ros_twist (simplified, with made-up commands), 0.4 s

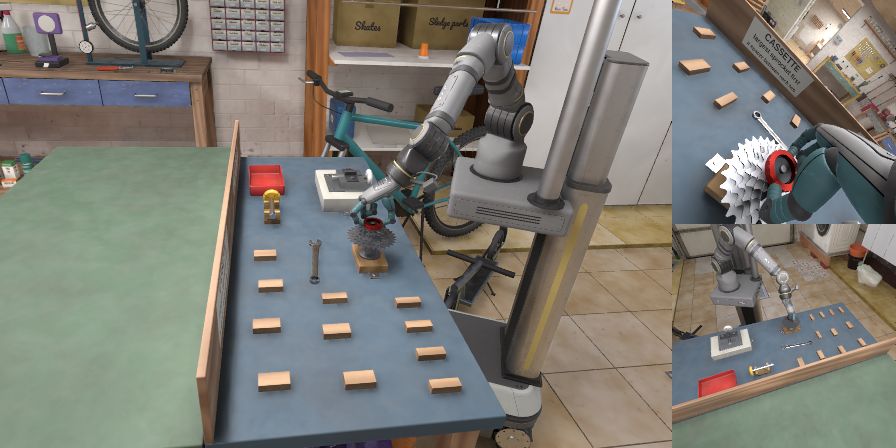R 326 450 892, -3 1 -100, 93 37 -2, 23, tips 13 15 91, 14 64 91, 5 38 53. Base. Camera 181 1316 1377, 22 -85 -48, -96 -28 6

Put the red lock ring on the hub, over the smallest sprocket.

twist: {linear: {x: -0.001, y: -0.001, z: 0.000}, angular: {x: 0.00, y: 0.00, z: -0.07}}
gripper: {position: 0.008}
thumb: {thumb_x: 0.000, thumb_y: 0.000, thumb_z: 0.000}
index: {index_x: 0.000, index_y: 0.000, index_z: 0.000}
middle: {middle_x: 0.000, middle_y: 0.000, middle_z: 0.000}
cmd_vel: {linear: {x: 0.000, y: 0.000}, angular: {z: 0.000}}
